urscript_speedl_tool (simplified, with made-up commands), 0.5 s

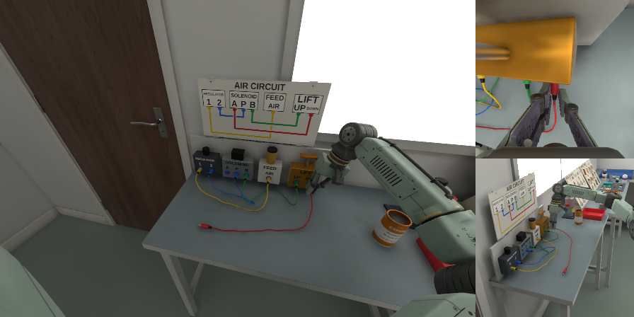R 279 451 469, -24 96 12, 95 26 -19, 12. Base. Camera 517, 0 55 83, 100 0 0

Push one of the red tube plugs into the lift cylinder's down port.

speedl(in_tool([0.032, 0.000, 0.001, 0.00, 0.03, 0.00]), a=5)
rq_move(254)
set_base([-0.001, 0.000, 0.000])
